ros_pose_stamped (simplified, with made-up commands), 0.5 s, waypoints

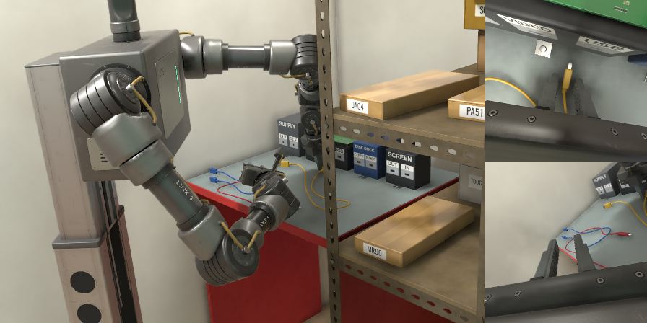R 290 225 148, -26 96 -6, 91 22 -36, 25. L 483 556 19, 16 26 -95, 71 -70 -7, 24. Base. Camera 449 -1301 698, -12 94 -32, 99 10 -9
right_pose: {position: {x: 0.2896, y: 0.2246, z: 0.1477}, orientation: {x: -0.539, y: -0.488, z: -0.312, w: 0.612}}
right_gripper: {position: 0.0249}
left_pose: {position: {x: 0.4828, y: 0.5557, z: 0.0185}, orientation: {x: -0.913, y: -0.377, z: -0.125, w: 0.092}}
left_gripper: {position: 0.0243}
base: {forward: 0.0000, left: 0.0000, turn_left: 0.000}

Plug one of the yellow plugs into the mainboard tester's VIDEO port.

left_pose: {position: {x: 0.4829, y: 0.5556, z: 0.0184}, orientation: {x: -0.913, y: -0.377, z: -0.126, w: 0.092}}
left_gripper: {position: 0.0003}
